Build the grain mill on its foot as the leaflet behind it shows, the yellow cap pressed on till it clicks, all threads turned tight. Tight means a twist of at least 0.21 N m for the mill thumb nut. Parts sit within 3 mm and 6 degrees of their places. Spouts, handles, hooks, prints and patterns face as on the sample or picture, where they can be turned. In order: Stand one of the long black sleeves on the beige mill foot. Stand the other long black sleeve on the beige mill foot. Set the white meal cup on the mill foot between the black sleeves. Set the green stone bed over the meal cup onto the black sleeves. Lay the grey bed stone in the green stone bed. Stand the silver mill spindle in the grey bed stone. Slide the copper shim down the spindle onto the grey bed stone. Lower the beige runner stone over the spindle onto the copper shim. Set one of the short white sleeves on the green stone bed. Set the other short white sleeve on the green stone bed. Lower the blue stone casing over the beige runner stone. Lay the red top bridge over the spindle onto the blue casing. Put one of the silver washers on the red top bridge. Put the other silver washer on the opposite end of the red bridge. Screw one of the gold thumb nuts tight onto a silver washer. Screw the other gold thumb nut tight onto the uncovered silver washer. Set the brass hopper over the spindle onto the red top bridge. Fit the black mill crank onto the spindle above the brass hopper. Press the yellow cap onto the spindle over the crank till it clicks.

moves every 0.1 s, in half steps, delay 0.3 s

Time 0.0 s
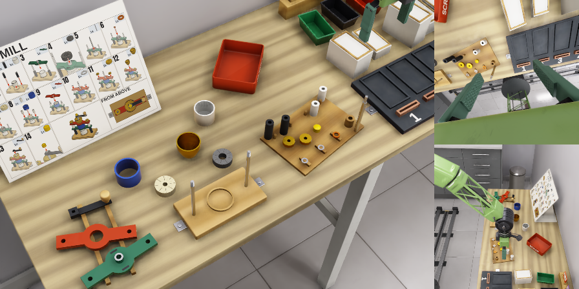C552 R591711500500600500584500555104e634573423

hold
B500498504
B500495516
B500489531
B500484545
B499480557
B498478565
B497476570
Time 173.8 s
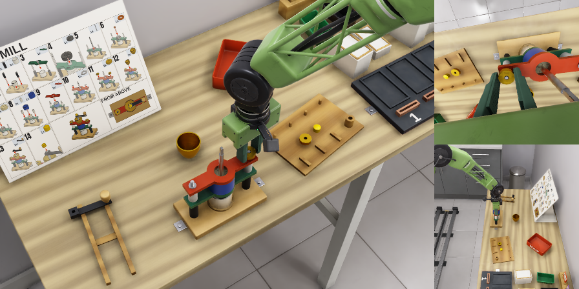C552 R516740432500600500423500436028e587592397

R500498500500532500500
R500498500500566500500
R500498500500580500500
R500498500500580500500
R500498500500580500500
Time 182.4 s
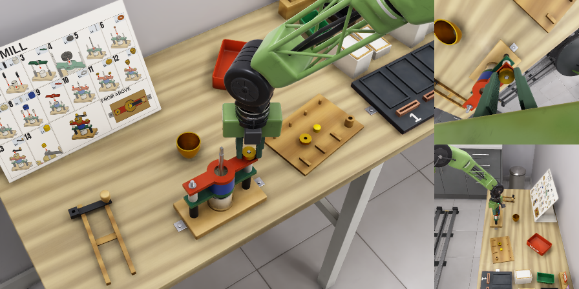C552 R516740431500600500599500487028e587592397

R500500500500582500500
R500500500500574500500
R500500500500558500500
R500500500500538500500
hold
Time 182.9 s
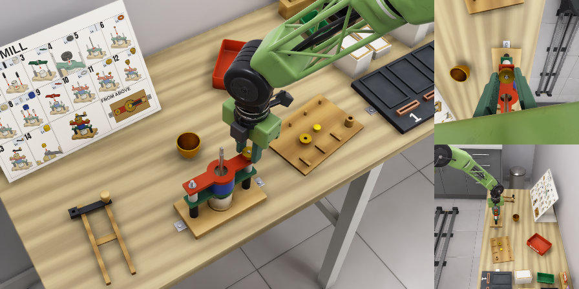C552 R516740431500600500566500425029e587592397

hold
R500500500500500500500
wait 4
R500502500
hold
hold
R500502500500500500510
R500502500500500500509
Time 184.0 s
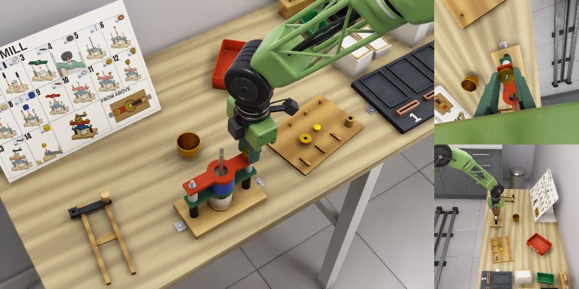C552 R516740431500600500552500414027e587592397

hold
hold
R500500500
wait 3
R500484500500498500500
R500470500500494500500
R504462504500476500500
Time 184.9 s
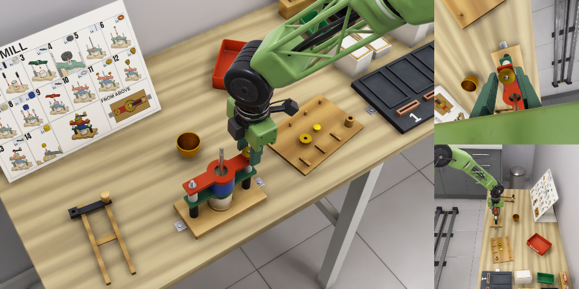C552 R516740431500600500552500414036e587593397

R507466508500456500500
R515478515500444500500
R521492521500442500500
R530510530500440500500
R537522536500440500503
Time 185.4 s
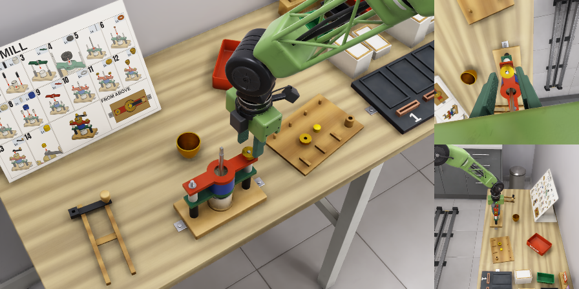C552 R517732433500600500570500429036e592588396

R541526537500440500503
R539528537500440500500
R541528537500440500500
R539530537500440500500
R539530537500440500500
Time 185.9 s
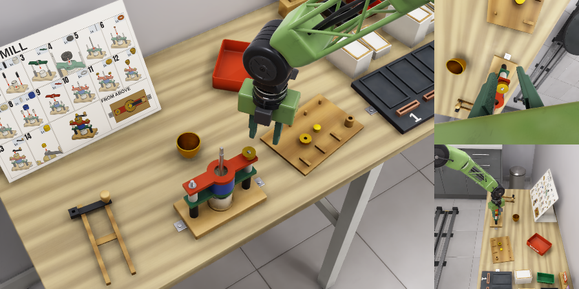C552 R526736441500600500598500478039e595588403

R539528537500438500500
R541528537500438500500
R541528537500440500500
R539530537500440500500
R539528537502440500500
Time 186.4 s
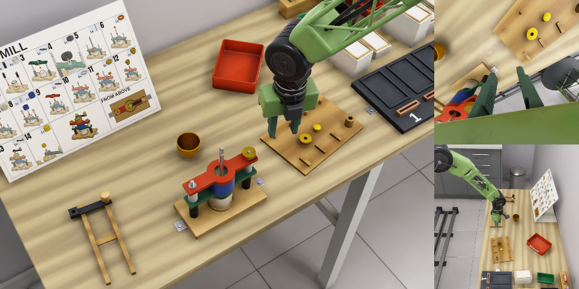C552 R537744451500600500594500535039e597591412

R539530537502440500500
R536532534500440500500
R528538528500446500500
R521540521500454498500
R513540511500472498500
